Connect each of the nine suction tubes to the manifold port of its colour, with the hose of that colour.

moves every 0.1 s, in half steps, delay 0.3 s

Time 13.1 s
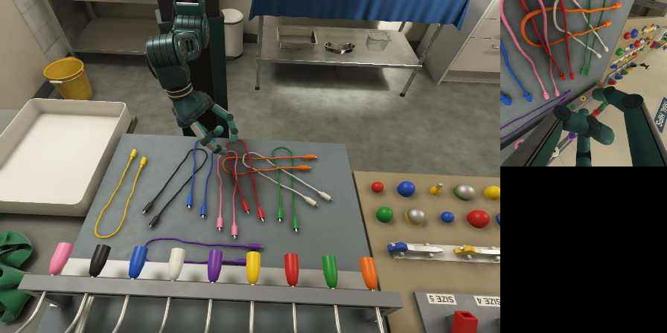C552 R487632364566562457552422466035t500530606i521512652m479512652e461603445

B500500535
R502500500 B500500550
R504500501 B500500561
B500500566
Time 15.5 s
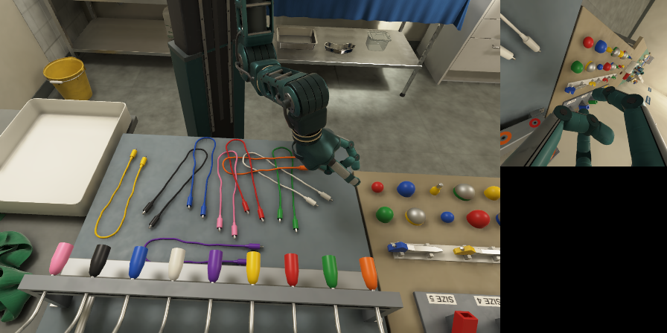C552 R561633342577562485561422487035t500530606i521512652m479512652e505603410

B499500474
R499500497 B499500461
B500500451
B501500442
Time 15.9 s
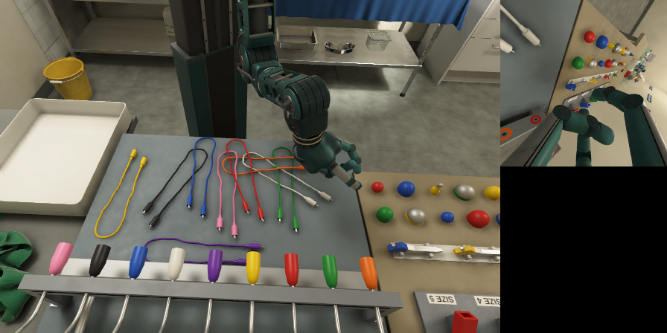C552 R558632340576562482560422486035t500530606i521512652m479512652e507603407

R498500499 B501500434
B500500429
B499500426
B500500424
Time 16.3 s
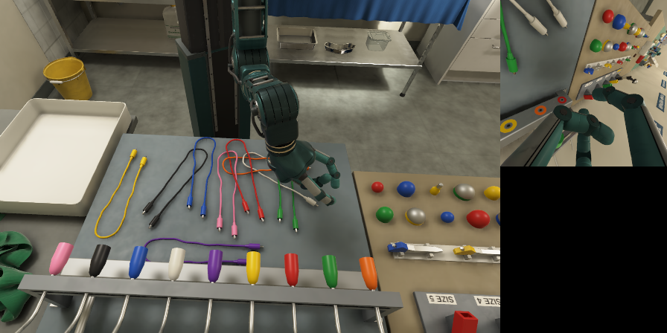C552 R541632330573562471558422477035t500530606i521512652m479512652e501603405

R500500500 B500500425
B500500428
B500500432
B500500439
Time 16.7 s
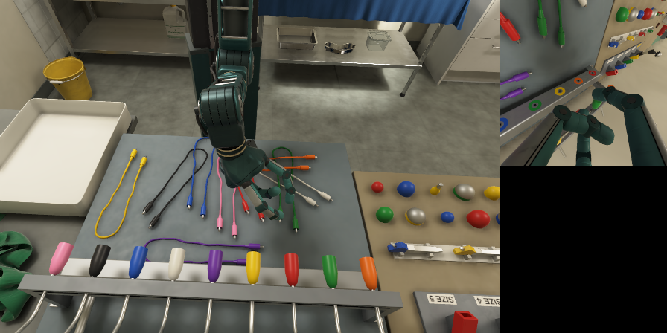C552 R514632321564562455551422464035t500530606i521512652m479512652e493603403

B500500448
B500500458
R502500500 B500500469
R504500499 B500500482
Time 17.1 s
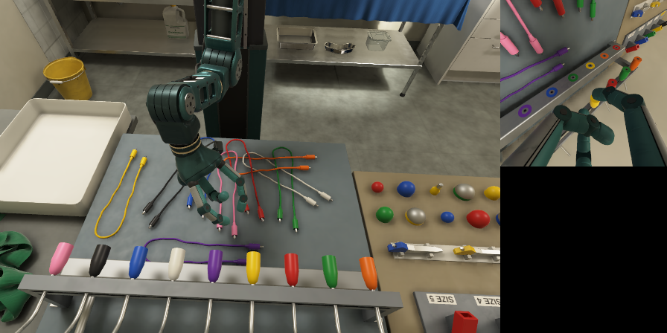C552 R489632318554562443543422455035t500530606i521512652m479512652e484603403

B500500493
hold
R502500500
hold
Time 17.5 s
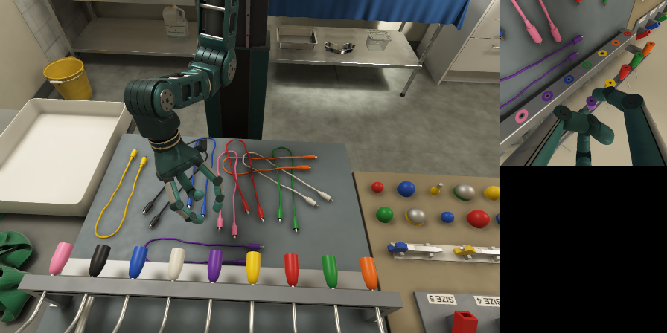C552 R479632319549562439539422452035t500530606i521512652m479512652e480603404

hold
hold
hold
R482504513505516503500
R461510530509532504500
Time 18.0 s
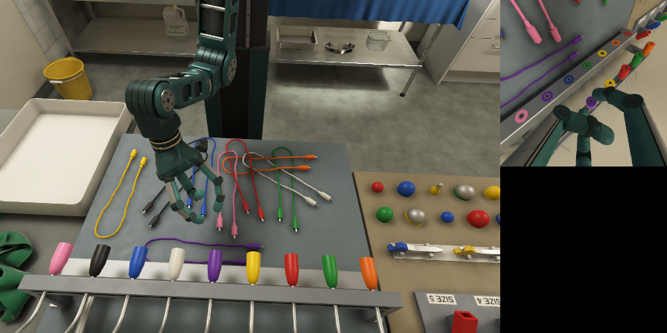C552 R479632319549562439539422452035t500530606i521512652m479512652e480603404

R444518541511544506500
R437526544513552506500
R433534545515556505500
R433538543515556505500
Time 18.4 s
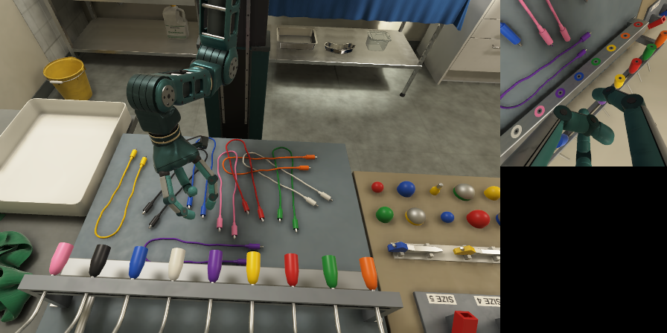C552 R473634322537566435532425443035t500530606i521512652m479512652e481604407

R432540541515556503500
R432540541514556501500
R432542541516558499500
R434542539516556497500
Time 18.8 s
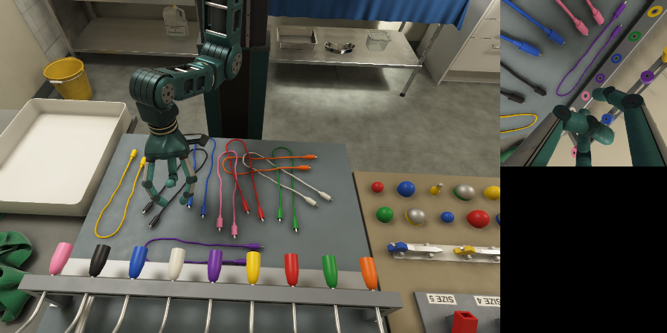C552 R458642332506574433507433426035t500530606i521512652m479512652e483605414

R445542531514544497500
R459542522512532498500
R479526510508518499500
hold
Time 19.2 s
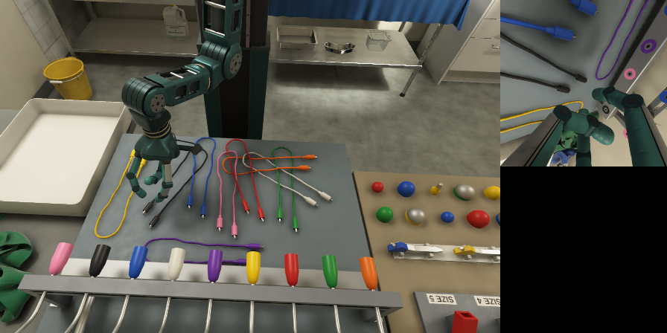C552 R442651341482581445474442423035t500530606i521512652m479512652e483605415

hold
hold
hold
R500500500
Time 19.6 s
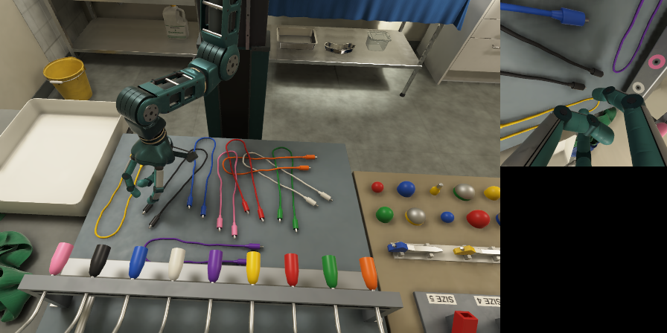C552 R438656343476584451464445424035t500530606i521512652m479512652e481605413

R500510502
R499528504496498501500
R499540504
R501546504496498501500
R500538502
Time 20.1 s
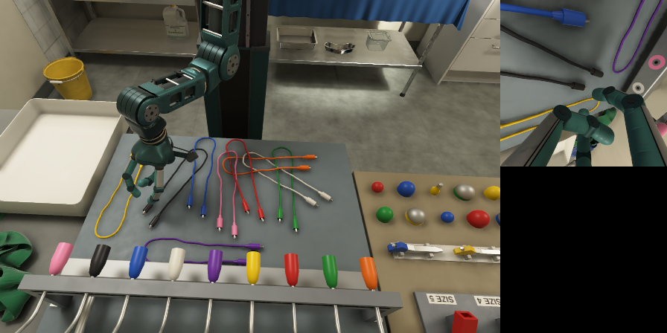C552 R438657344476584451465446424035t500530606i521512652m479512652e481605414

R500524500
R500512500
hold
hold
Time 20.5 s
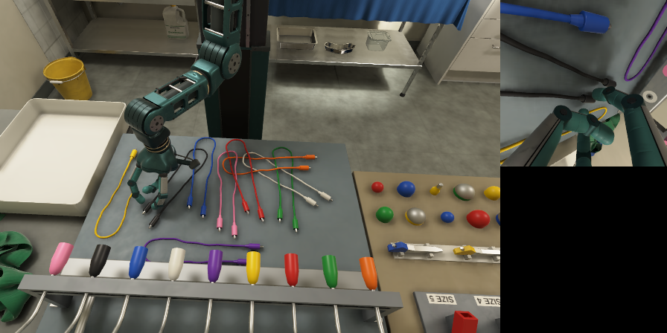C552 R438666344477582448466443425035t500530606i521512652m479512652e483605416

R500500500
hold
Ri486492498m514492498
Ri479488489m521488489
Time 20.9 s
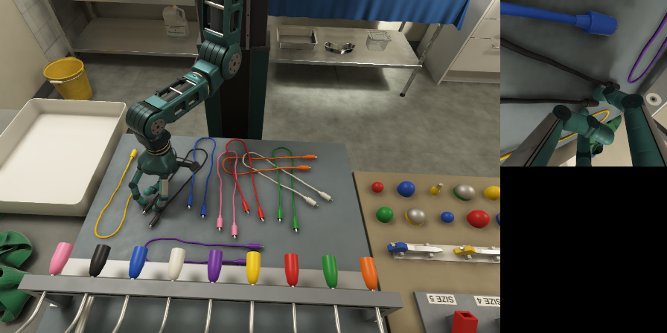C552 R438667344477582448466443425035t500530606i521512652m479512652e483605416

Ri478487487m522487487
Ri479488485m521488485
Ri479488484m521488484
hold
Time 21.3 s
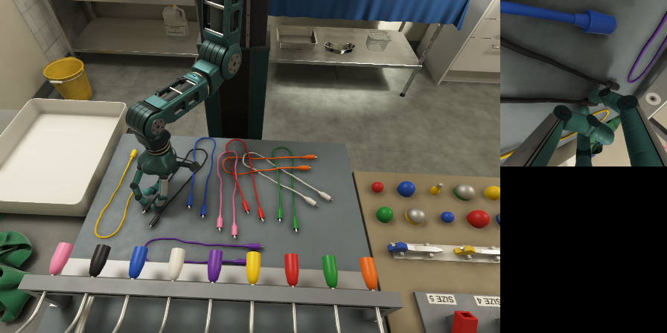C552 R438667344477582448466443425022t500530606i512507651m487507651e482605415

hold
hold
hold
hold
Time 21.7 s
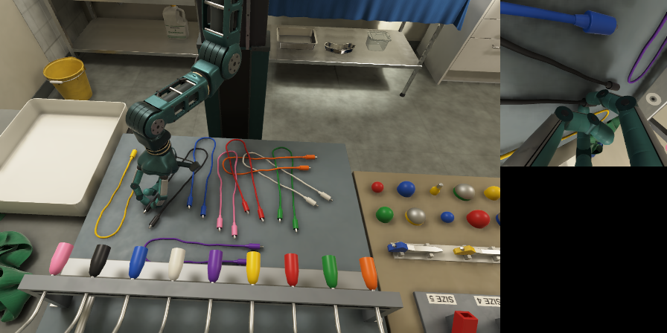C552 R438667344477582448466443425021t500530606i511507649m488507650e482605416

R498474502496498503500
R497444507489494508500
R494414511478488514500
R491390516469482520500
R490382522464476523500
R490380522458472526500
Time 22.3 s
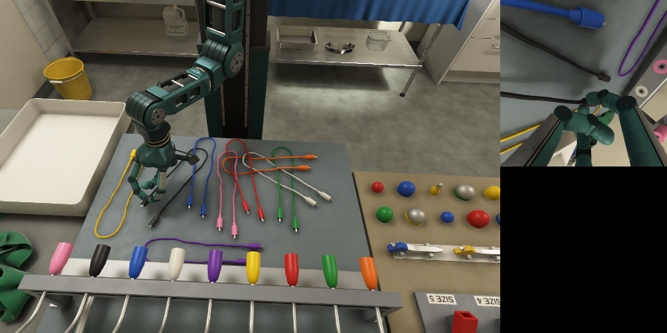C552 R438659345475578443471438427021t500530606i511507649m488507650e484605418

R492380522454470525500
R496382523453468523500
R500384524451468519500
R504382524450466517500
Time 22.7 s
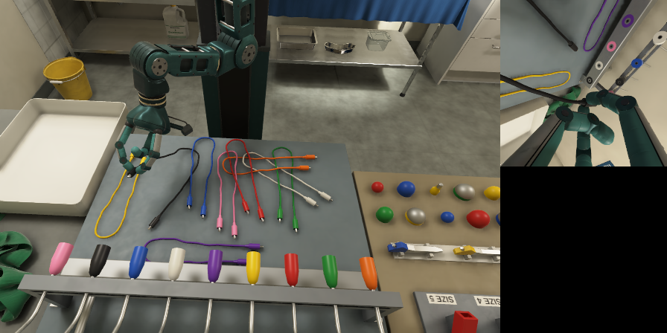C552 R436632349477554419495416445021t500530606i511507649m488507650e493605429

R511384526450464515500
R517386527450462513500
R522388529451460511500
R526388530455460508500
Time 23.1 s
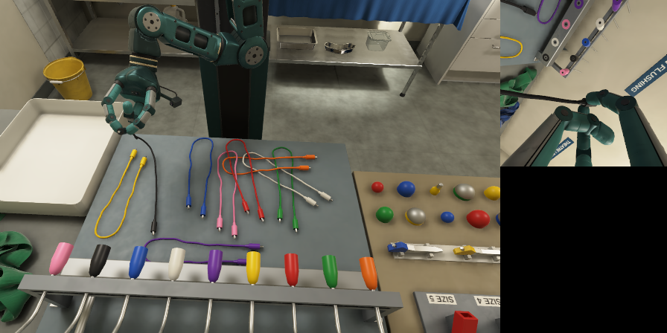C552 R437606354494520402517404480021t500530606i511507649m488507650e500605428

R532390533456458504500
R537392534458458502500
R539394536462458501500
R543396535463458499500
